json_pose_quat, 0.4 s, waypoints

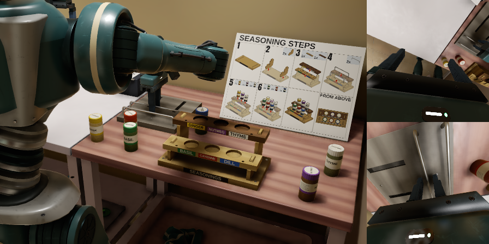R 516 -197 869, 0 1 -100, -97 25 0, 25. L 484 111 1119, 0 0 -100, 0 -100 0, 110. Base. Camera -719 -487 1446, 88 14 -45, 16 -99 2
{"right": {"position": [0.516, -0.197, 0.869], "rotation": [0.002, -0.612, 0.791, 0.002], "gripper": 0.025}, "left": {"position": [0.484, 0.111, 1.119], "rotation": [0.000, 1.000, 0.000, 0.000], "gripper": 0.110}, "base": [0.000, 0.000, 0.000]}

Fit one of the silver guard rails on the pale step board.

{"right": {"position": [0.516, -0.197, 0.870], "gripper": 0.000}}
